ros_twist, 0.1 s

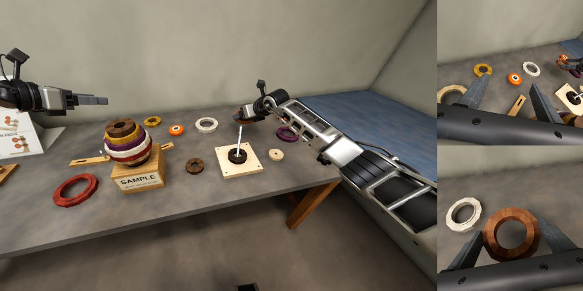R 693 -186 100, 72 22 -66, 30 -95 0, 90. L 596 317 246, 71 -55 -43, -57 -82 11, 68. Base. Head -6 43. Camera 122 -9 460, 73 -8 -68, -11 -99 0

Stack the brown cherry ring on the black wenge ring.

right_twist: {linear: {x: -0.141, y: 0.046, z: 0.162}, angular: {x: -0.01, y: -0.02, z: 0.10}}
right_gripper: {position: 0.077}
left_twist: {linear: {x: 0.124, y: 0.037, z: -0.172}, angular: {x: 0.17, y: 0.22, z: 0.66}}
left_gripper: {position: 0.062}
cmd_vel: {linear: {x: 0.000, y: 0.000}, angular: {z: 0.00}}
head: {pan: 0.00, tilt: 0.00}
